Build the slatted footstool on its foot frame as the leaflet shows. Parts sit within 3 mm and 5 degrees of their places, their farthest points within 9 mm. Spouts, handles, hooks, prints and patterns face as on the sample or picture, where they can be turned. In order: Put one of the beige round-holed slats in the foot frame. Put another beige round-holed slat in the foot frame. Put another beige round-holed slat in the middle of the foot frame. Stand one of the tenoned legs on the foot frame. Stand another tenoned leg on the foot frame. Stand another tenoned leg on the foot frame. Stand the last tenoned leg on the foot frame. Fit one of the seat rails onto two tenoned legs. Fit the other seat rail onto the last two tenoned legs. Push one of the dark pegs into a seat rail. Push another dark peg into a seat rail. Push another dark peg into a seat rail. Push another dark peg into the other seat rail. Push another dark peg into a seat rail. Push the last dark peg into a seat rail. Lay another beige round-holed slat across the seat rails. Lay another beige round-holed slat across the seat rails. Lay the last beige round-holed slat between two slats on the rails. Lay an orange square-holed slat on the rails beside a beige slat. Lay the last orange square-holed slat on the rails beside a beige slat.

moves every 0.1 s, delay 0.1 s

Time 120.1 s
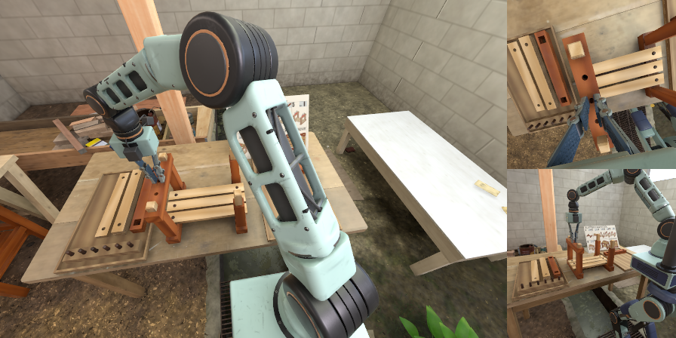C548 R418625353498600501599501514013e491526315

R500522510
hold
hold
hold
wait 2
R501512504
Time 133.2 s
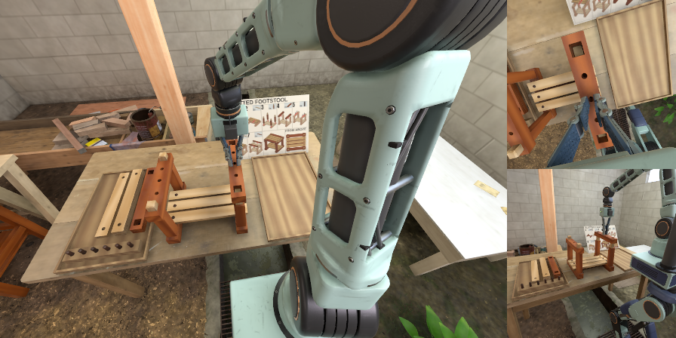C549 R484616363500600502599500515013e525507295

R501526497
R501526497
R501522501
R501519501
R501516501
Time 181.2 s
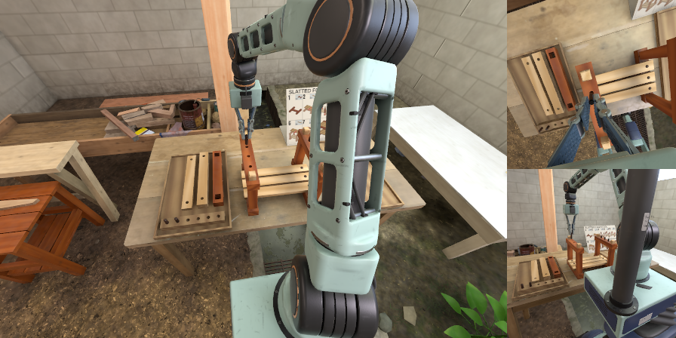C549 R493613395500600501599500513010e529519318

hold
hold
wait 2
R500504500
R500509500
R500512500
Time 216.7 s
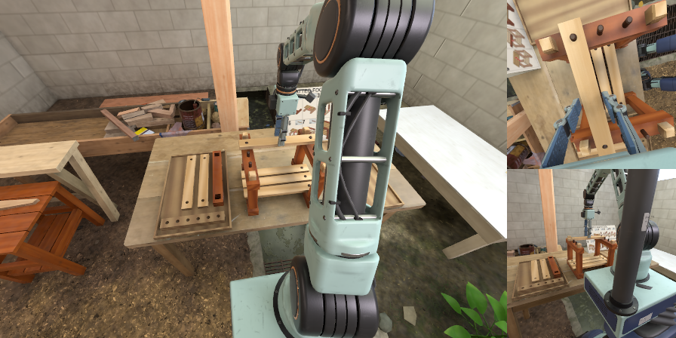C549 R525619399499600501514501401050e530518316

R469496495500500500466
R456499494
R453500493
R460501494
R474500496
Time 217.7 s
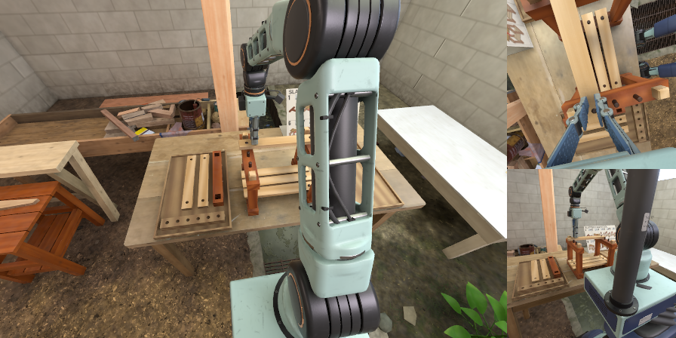C549 R501620395500600501514501401016e521517315

R500515499
R500518499
R501518499
hold
R500518499
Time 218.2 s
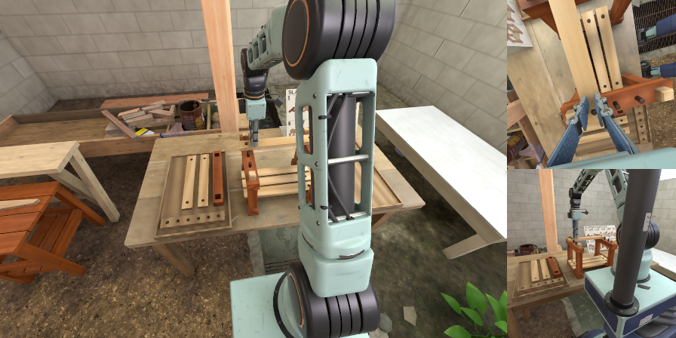C548 R500621396499600502513502401016e520518316

hold
hold
R500510500
R499502501
R496493500500499500500
R490485500500498500500
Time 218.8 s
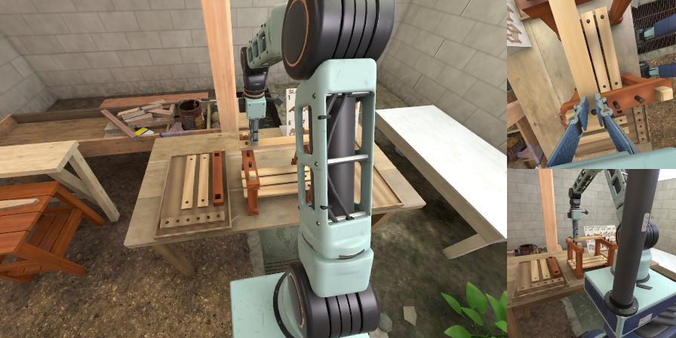C549 R500621395500600501514501401016e521518315

R477483499500493500500
R465488499500487500537
R460496498500483500500
R462502499500482500500
R463507499500481500500
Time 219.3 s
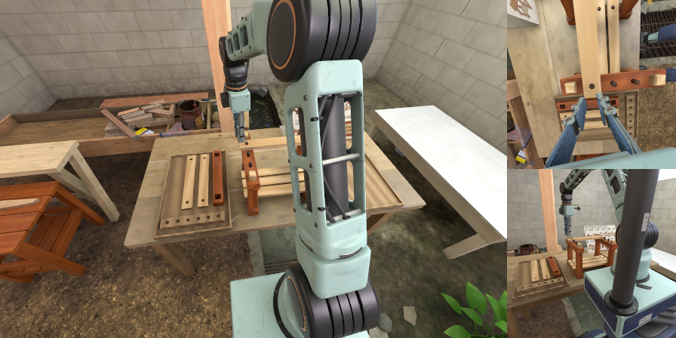C549 R485615395500600501534501406031e516518315

R463510499500482500500e491510511
R465513499500482500500
R466515499500481501500
R466517499500482501500
R466518499501482500500
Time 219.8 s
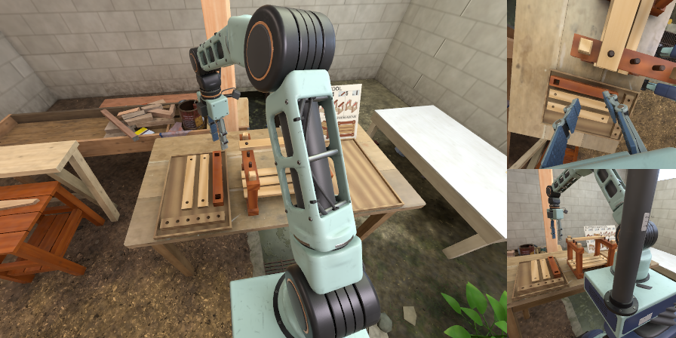C549 R465622394499600500565501424053e510525322

R468521500501482500500
R469521499500482500500
R470523499500481500500
R471524500500482501500
R472525500500482501500
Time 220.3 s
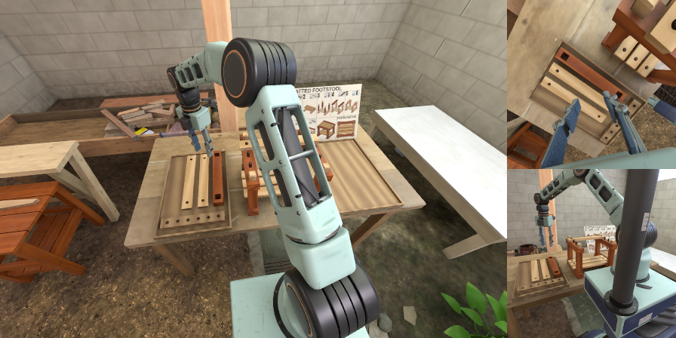C549 R448633394500600500587500451053e501534328

R473527500501482500500
R473527499501482500500
R474528500500482501500
R476530501500482501500
R477531501500482500500
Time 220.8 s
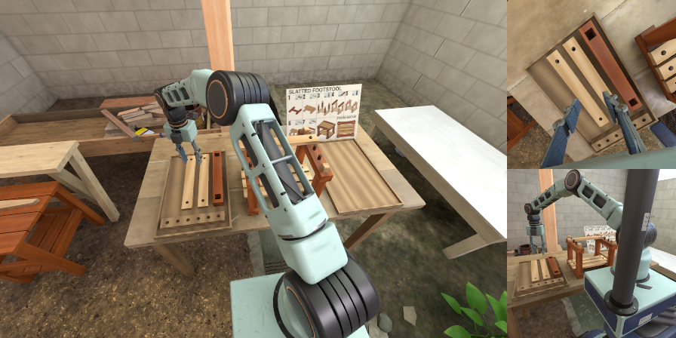C549 R433648394500600500599501483053e491547334

R477532500501482500500
R480533500501483501500
R485532500500487501500
R490528500500493500500
R495521500
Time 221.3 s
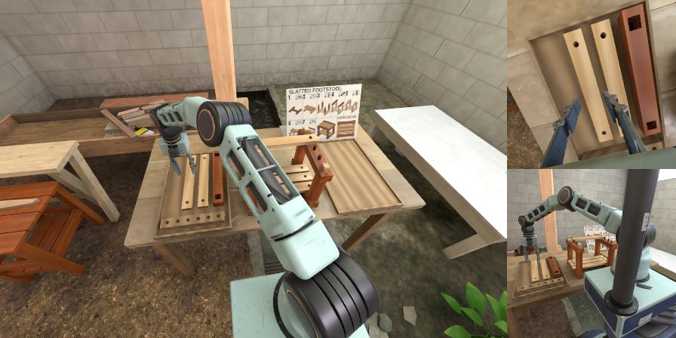C549 R423666394500600500599500512053e483563337

R498514500
R500506501
hold
hold
hold
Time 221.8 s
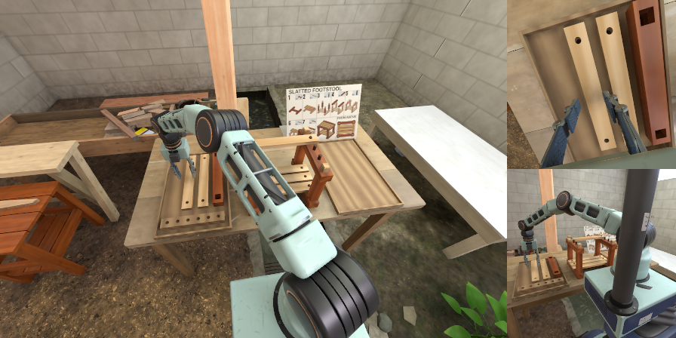C549 R422671394500600501599500513053e481568338

hold
R504505500
R506510500500499500500
R505513500
R502513499
R500509500
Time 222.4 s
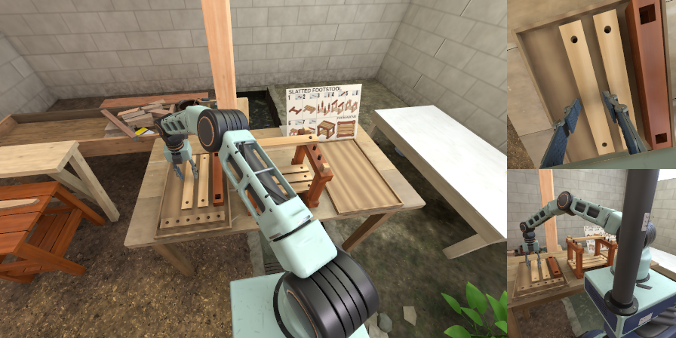C549 R424674394499600501599500513053e482569338

R499504500
hold
R500501500500500500460
R500500500500500500460
R500500500500500500460
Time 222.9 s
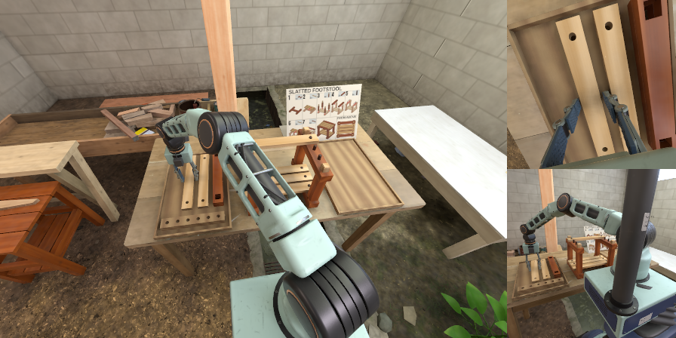C549 R424677394500600501599500513051e482570339

R500500500500500500460
R500500500500500500490
R500500500500500500490
R500500500500500500490
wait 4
R500489500
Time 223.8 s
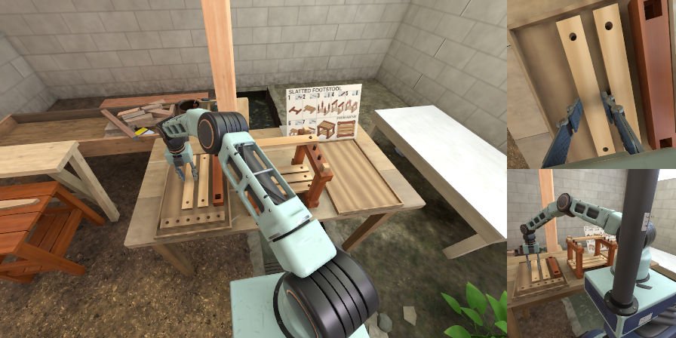C549 R424677394500600500599500513043e482570339

R501477500500501500500e506486499
R503463500501503500500e510476498
R506456499500506500500e511471495
R511451498500511500500
R517450496499516500500
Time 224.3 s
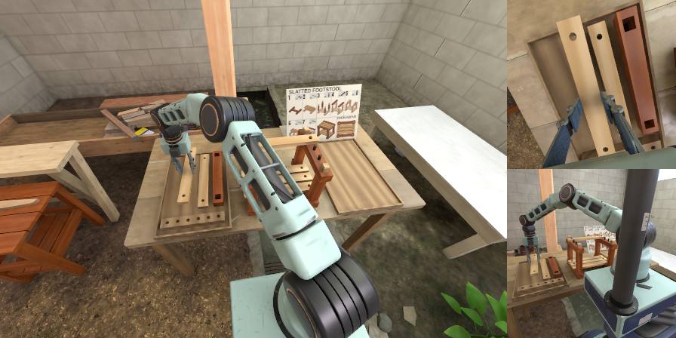C549 R426660394499600501600501507043e485561337

R522451495499518500500
R526453495499518500500
R529456494500518500500
R532457493500519499500
R535460492499518499500
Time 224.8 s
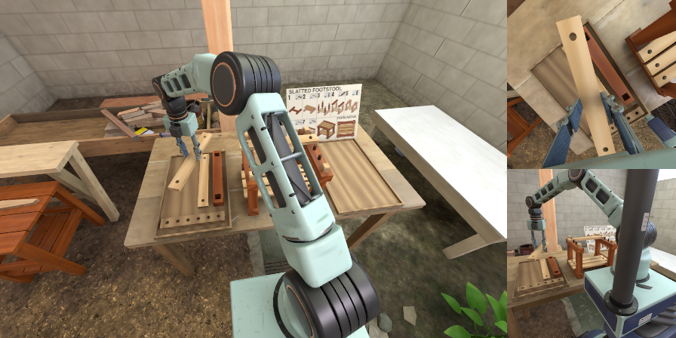C549 R439635391499600502596502473043e496539330

R538464493499518499500
R540467493499518500500
R542468492499518500500
R544472492499518499500
R547474491500518499500
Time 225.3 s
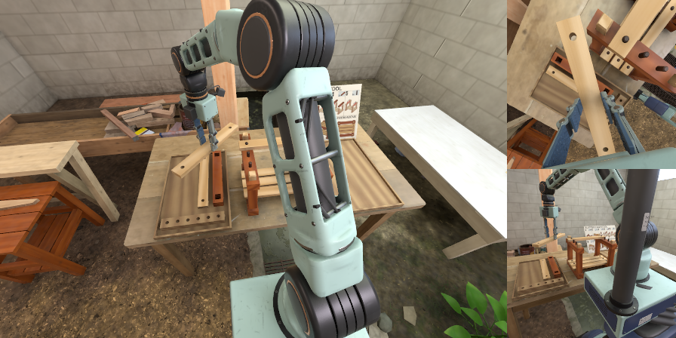C549 R461616386499600501581501442043e508522318

R547478491500518500500
R549481491499518500500
R550485491499518499500
R551488491500518499500
R551491490500519500500
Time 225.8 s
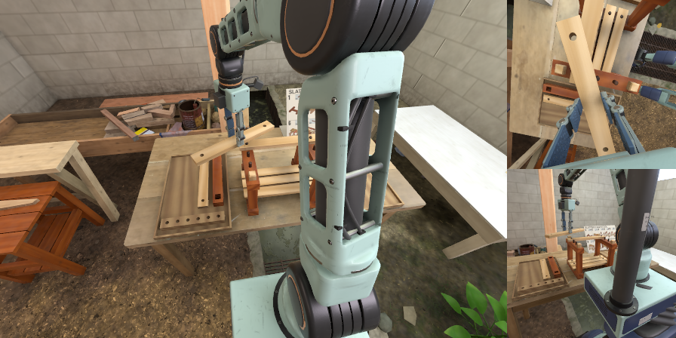C549 R487606381500600501557501418043e519511304

R551495490499518500500
R551500491499518499500
R552505491499518499500
R550510491500516500500
R546514491500513500500
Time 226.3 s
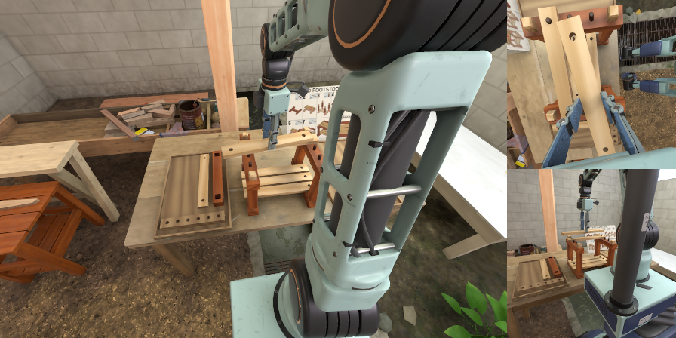C549 R515606376499600501525501403043e526506294

R535517493500509499500
R524518495
R512516498500501499500
R503511500e505502505
R499506500
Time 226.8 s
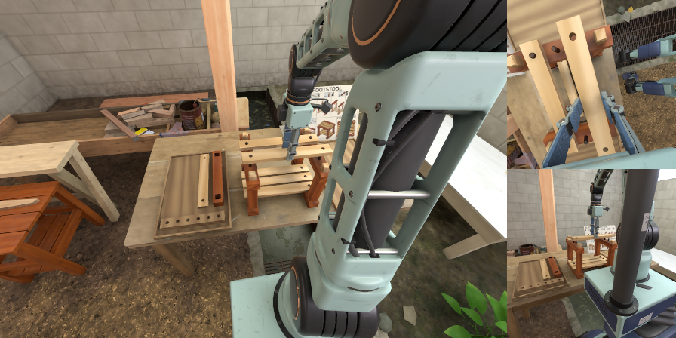C549 R530614373500600501514501401043e529506293

hold
hold
hold
R500499500
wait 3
R499503500499501500500
R499507499
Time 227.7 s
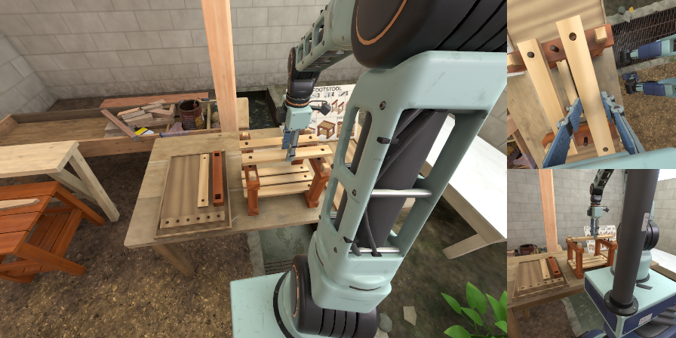C549 R530615373500600501515501401043e530506293

R500511499
R500511499
R500511500
R500512500
R500508500
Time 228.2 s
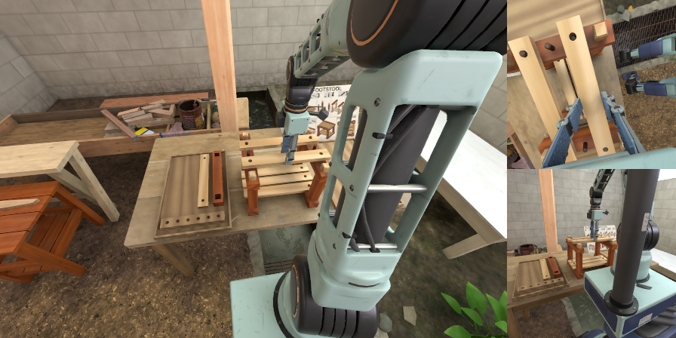C549 R529620373500600500514500401043e530507296

R500503500
hold
hold
R500501500500500499510
R500501500500500499507
hold
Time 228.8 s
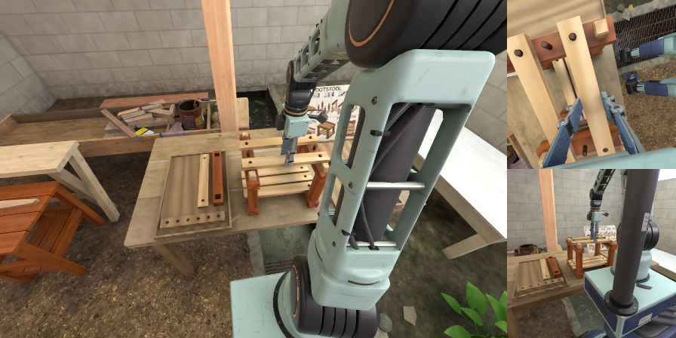C549 R529622373500600500514500401043e531508297

hold
R500495500
R500487500
R493485499
R480490497
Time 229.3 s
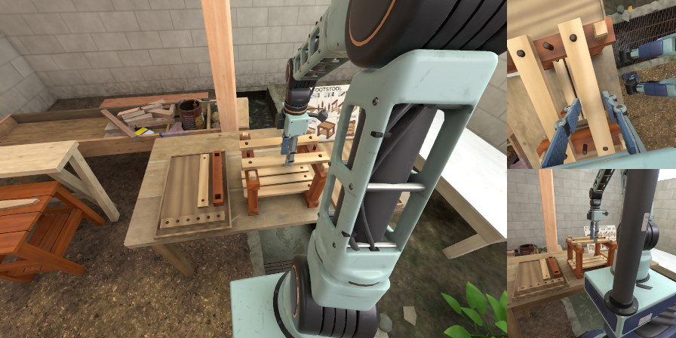C549 R529620373500600500514500401050e530507296

R465497495500500500466
R454500493
R454500493
R463500494
R477500496
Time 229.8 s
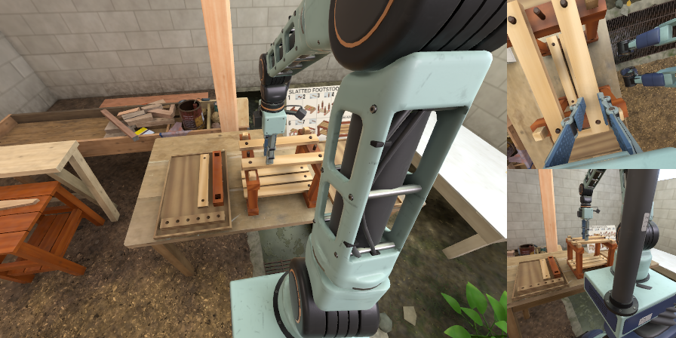C549 R511617370501600500514500401023e526506294

hold
R498503500
R500510500
R500514500
R501512500
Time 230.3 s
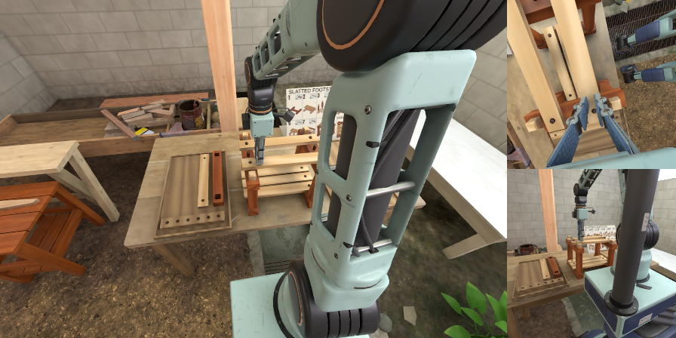C549 R504619369500600500514500401016e524507295

R501513499
R501512500
R501514500
hold
hold
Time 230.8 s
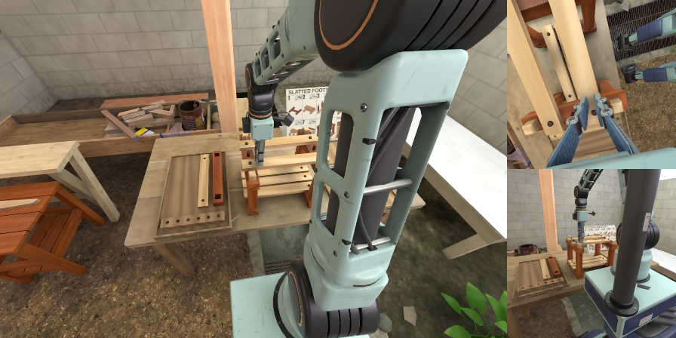C548 R504621370500600501514501401016e524507296

R501508500
R500502501
R497493502
R492484504500498500500
R480480508500492500500
R469484512500486500537
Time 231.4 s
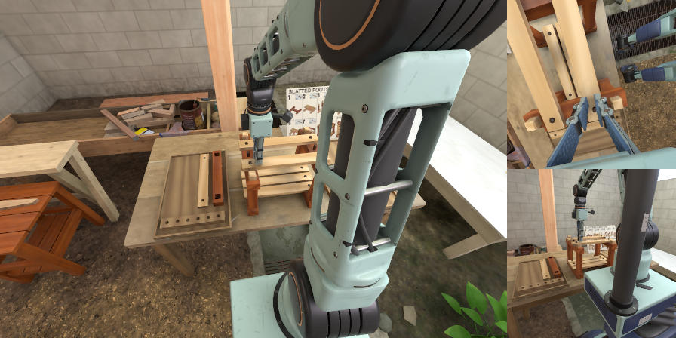C549 R503618370500600500515500401016e524507295

R466493515500483500500
R467499514500482500500
R467504513500482500500
R467508513501481500500
R469512513501482500500
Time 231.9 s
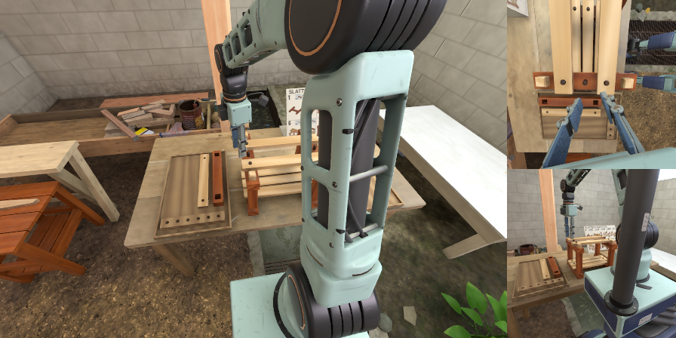C549 R485614377500600500544500410050e519511303

R470514513500482501500
R470516512500482501500
R471519512501482501500
R472521511501482500500
R474522512500481500500
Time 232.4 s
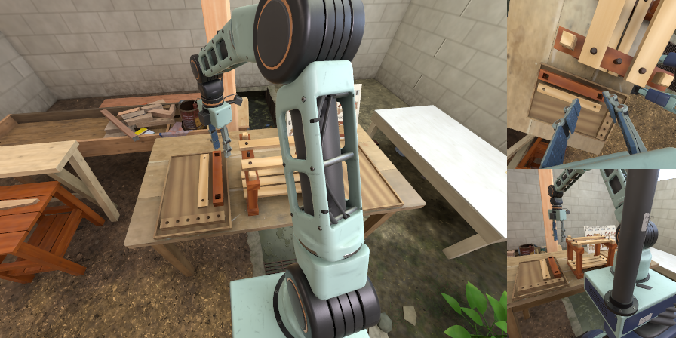C549 R469622384500600500572500431053e512519315

R475523511500482501500e491520522
R476525510501482501500e491521521
R478527510501482501500
R478528510501482501500
R479529509500481500500
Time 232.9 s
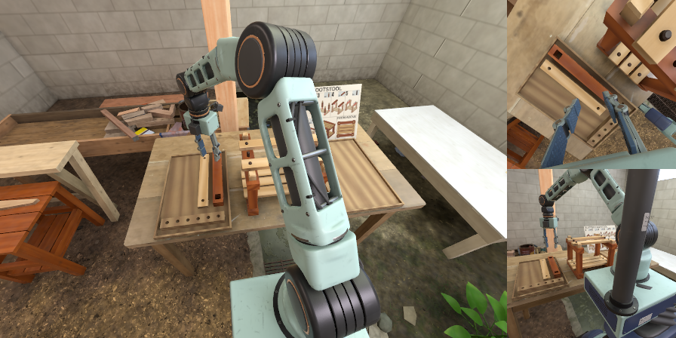C549 R455635390500600500591500460053e506531327

R480530508500481500500
R482532508501482501500
R484531507501482501500
R485532506500482501500
R486535506500483500500
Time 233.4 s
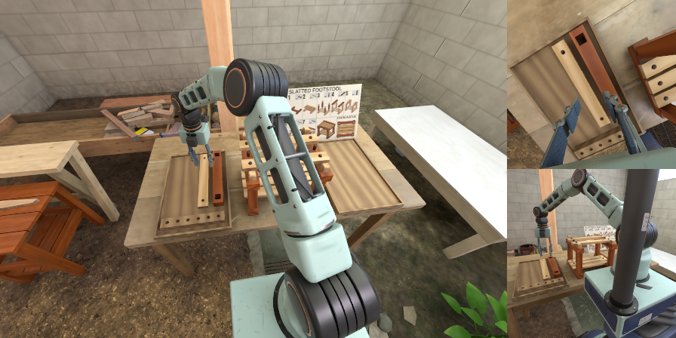C549 R445652394500600500600500494053e499545336

R491532505501488500500
R495528502501493501500
R498520501
R500513501
R500506500500500500500
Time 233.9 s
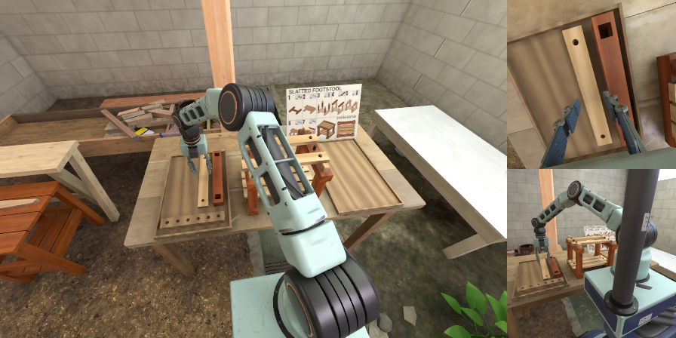C549 R440668396499600500599501513053e495557341

hold
hold
hold
hold
R499506500
R498511500501500500500
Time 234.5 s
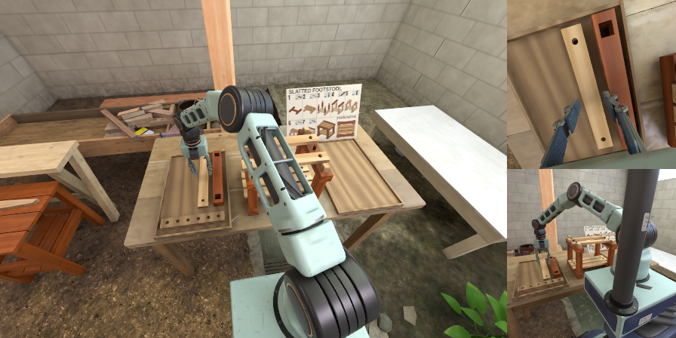C549 R440669396499600500599501513053e494558341

R499515500
R500514500
R500511500
R500505500
hold
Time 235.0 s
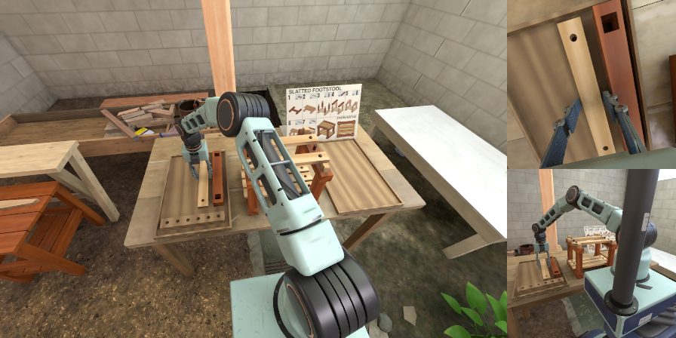C549 R440676396499600501599501513053e493561342

hold
R500500500500500500460
R500500500500500500460
R500500500500500500460
R500500500500500500460
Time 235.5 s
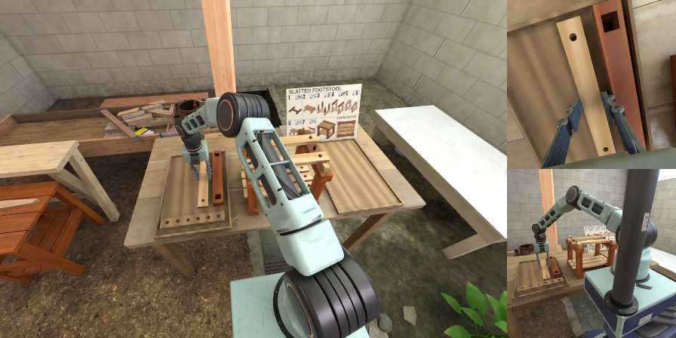C549 R440676396499600501599501513043e493562342

R500500500500500500490
R500500500500500500490
R500500500500500500490
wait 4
R500489500
R500477500500501500500
R501465501500503500500e507482495
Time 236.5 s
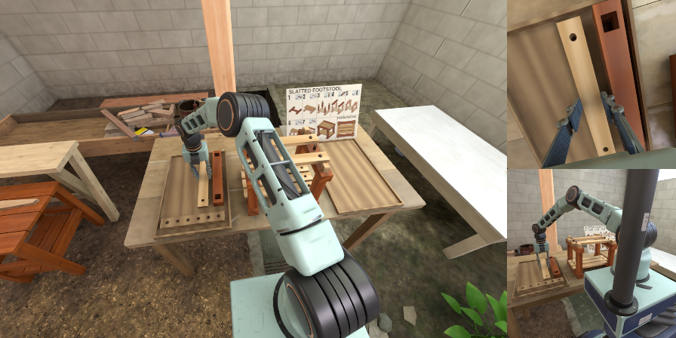C549 R440675396499600501599501513043e493560341

R503458501500506500500e509478494
R506453501499512500500
R508452502499516500500
R511454503500517499500
R515454504500518499500
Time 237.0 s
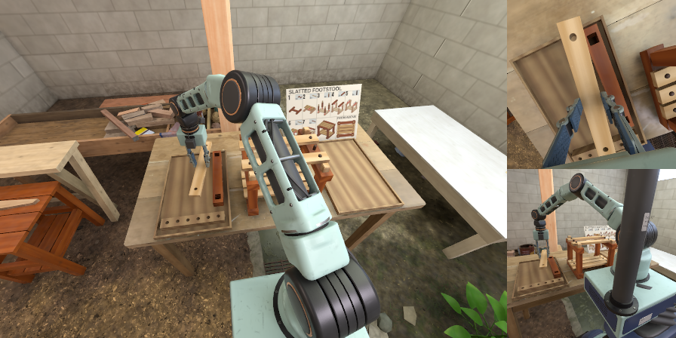C549 R442652397499600501600501496043e498548337

R518456504500518500500
R522457505500518500500
R526459504499518500500
R529461503499518500500
R533465503500518500500
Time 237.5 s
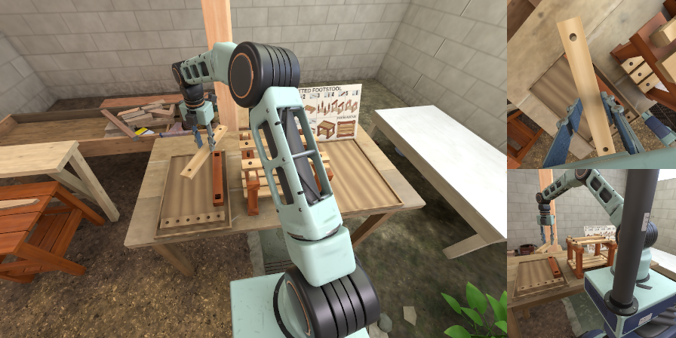C549 R453629399499600501593501463043e504535330

R536469502500518499500
R539472501500518499500e520483488
R540475500500518500500
R542479498499518500500
R544481496499518500500
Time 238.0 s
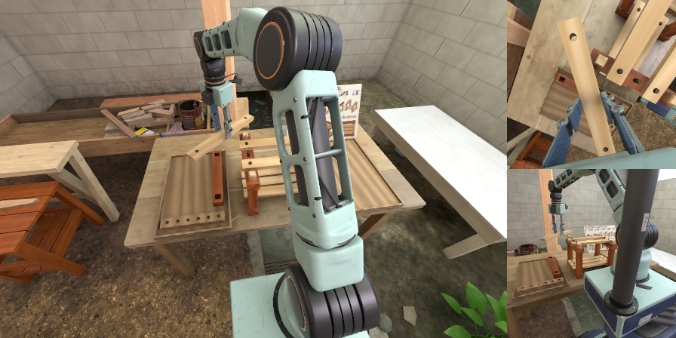C549 R473612400500600501575501433043e514525323

R545485494500517500500
R546488492500517499500
R547492491500518499500
R546495490499518500500
R547498487499518500500
